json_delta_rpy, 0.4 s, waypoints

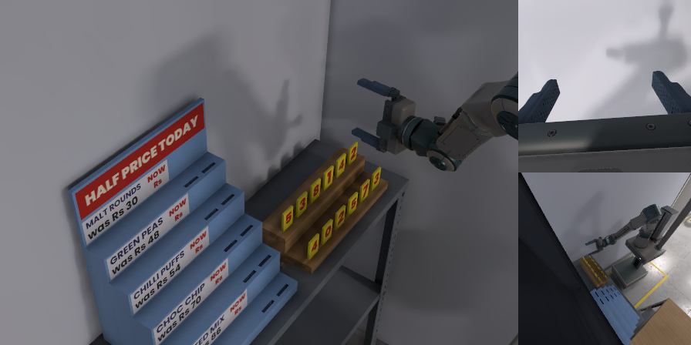R 664 -49 281, 100 -6 -8, -7 11 -99, 110. Camera 1 970 1121, 52 -55 -65, -72 -69 0

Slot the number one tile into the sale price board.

{"arm": {"position": {"x": 6.1, "y": 26.9, "z": -62.5}, "rotation": {"roll": -42.0, "pitch": 16.5, "yaw": 12.4}}}
